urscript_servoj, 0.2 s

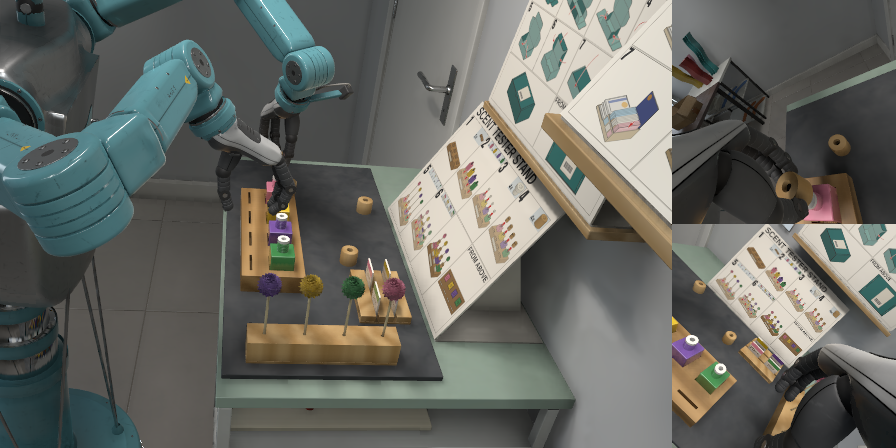R joints 123 60 -92 138 77 -85 76, 420 -201 213, 0 0 -100, 100 6 0, 50, tips 15 14 124, 24 79 125, 7 79 125. L joints 134 0 -138 80 136 -89 172, 483 116 137, 7 -10 -99, 51 -85 12, 24, tips 15 -27 125, 24 -65 126, 6 -66 125. Torso joints 270. Base. Camera 375 -1062 715, 17 84 -52, 98 -12 13
servoj([2.1544, 1.0462, -1.6049, 2.4135, 1.3360, -1.4755, 1.3286]) # right
rq_move(122) # right
set_thumb([0.015, 0.014, 0.124]) # right
set_index([0.024, 0.079, 0.125]) # right
set_middle([0.007, 0.079, 0.125]) # right
servoj([2.3417, -0.0067, -2.4112, 1.4015, 2.3773, -1.5588, 3.0089]) # left
rq_move(192) # left
set_thumb([0.015, -0.027, 0.125]) # left
set_index([0.024, -0.065, 0.126]) # left
set_middle([0.006, -0.066, 0.125]) # left
set_torso([0.270])
set_base([0.000, 0.000, 0.0000])

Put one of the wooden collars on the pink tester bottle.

servoj([2.1557, 1.0488, -1.6038, 2.4154, 1.3374, -1.4755, 1.3280]) # right
rq_move(121) # right
servoj([2.3408, -0.0311, -2.4467, 1.4053, 2.4095, -1.5251, 3.0131]) # left
rq_move(230) # left
set_thumb([0.017, -0.040, 0.121]) # left
set_index([0.023, -0.058, 0.124]) # left
set_middle([0.006, -0.060, 0.123]) # left
